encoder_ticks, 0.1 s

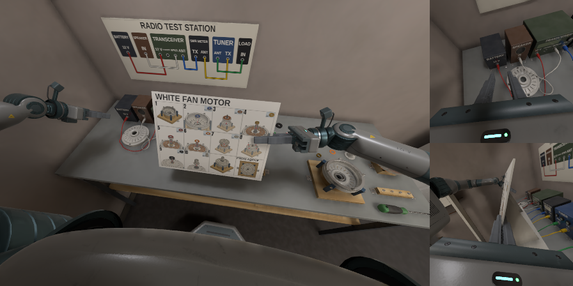R joints 61 63 -80 121 -23 37 -61, 448 -87 267, -9 99 -14, 87 0 -50, 3. L joints 93 95 -108 101 -93 33 -1, 565 641 169, 66 -8 -74, -13 -99 0, 37. Torso joints 747. Base. Camera 125 12 662, 58 9 -81, 15 -99 0
2742,2769,1133,3427,1781,2465,1353,3,3109,3127,814,3200,989,2426,2042,37,747,0,0,2048

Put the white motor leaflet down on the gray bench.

2654,2747,1137,3376,1789,2483,1254,0,3110,3127,815,3200,988,2427,2043,37,746,0,0,2048
